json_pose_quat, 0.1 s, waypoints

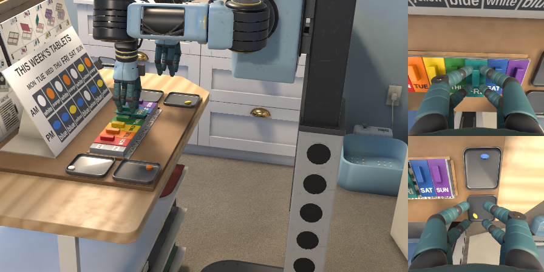R 353 -210 899, 0 0 -100, 0 -100 0, 22, tips 19 -19 131, 19 19 131, -19 18 131, -19 -19 131. L 420 -36 845, 0 0 -100, 3 -100 0, 9, tips 19 12 131, 19 -13 131, -19 -13 131, -19 11 131. Base. Camera -84 1421 1492, 17 -88 -43, -98 -21 3
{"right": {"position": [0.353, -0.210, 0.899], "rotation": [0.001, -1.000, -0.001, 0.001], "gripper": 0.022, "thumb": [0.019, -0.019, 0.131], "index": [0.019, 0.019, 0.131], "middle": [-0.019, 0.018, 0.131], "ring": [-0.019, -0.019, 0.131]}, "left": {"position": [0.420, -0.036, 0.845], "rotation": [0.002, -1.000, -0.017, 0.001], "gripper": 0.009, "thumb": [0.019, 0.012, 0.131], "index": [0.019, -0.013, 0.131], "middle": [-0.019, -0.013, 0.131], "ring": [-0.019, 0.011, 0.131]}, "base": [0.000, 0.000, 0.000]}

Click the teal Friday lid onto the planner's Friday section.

{"right": {"position": [0.353, -0.210, 0.898], "rotation": [0.001, -1.000, -0.008, 0.000], "thumb": [0.019, -0.018, 0.131], "index": [0.019, 0.018, 0.131], "ring": [-0.019, -0.018, 0.130]}, "left": {"position": [0.419, -0.037, 0.836], "rotation": [0.005, -1.000, -0.020, 0.003], "gripper": 0.000, "thumb": [0.019, 0.004, 0.128], "index": [0.019, 0.002, 0.125], "middle": [-0.019, 0.000, 0.126], "ring": [-0.019, -0.001, 0.126]}, "base": [0.001, 0.000, 0.001]}
